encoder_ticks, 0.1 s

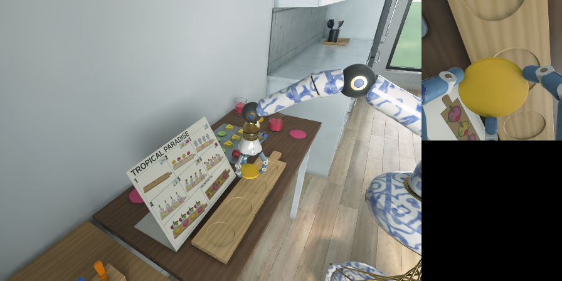R joints -6 56 11 65 -10 60 -117, 645 116 80, 0 0 -100, -70 72 0, 83, tips 0 -47 147, 44 25 147, -45 25 147. Torso joints 592. Base. Camera 340 840 691, 48 -71 -52, -84 -54 -4
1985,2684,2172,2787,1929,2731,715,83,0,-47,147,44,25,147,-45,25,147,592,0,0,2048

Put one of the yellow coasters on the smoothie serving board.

1981,2671,2171,2843,1927,2688,729,68,0,-39,146,36,19,146,-36,20,146,592,0,0,2048
